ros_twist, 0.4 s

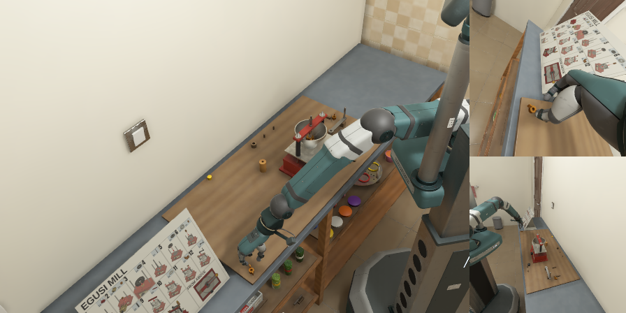R -86 712 84, 0 0 -100, -18 98 0, 16, tips 15 25 125, 15 68 126, 6 44 74. Base. Camera -890 777 1378, 70 -4 -71, -14 -99 -8

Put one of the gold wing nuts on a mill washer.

twist: {linear: {x: 0.006, y: 0.016, z: -0.091}, angular: {x: 0.01, y: 0.02, z: -0.02}}
gripper: {position: 0.016}
thumb: {thumb_x: 0.000, thumb_y: 0.000, thumb_z: 0.000}
index: {index_x: 0.000, index_y: 0.000, index_z: 0.000}
middle: {middle_x: 0.000, middle_y: 0.000, middle_z: 0.000}
cmd_vel: {linear: {x: 0.000, y: 0.000}, angular: {z: 0.000}}
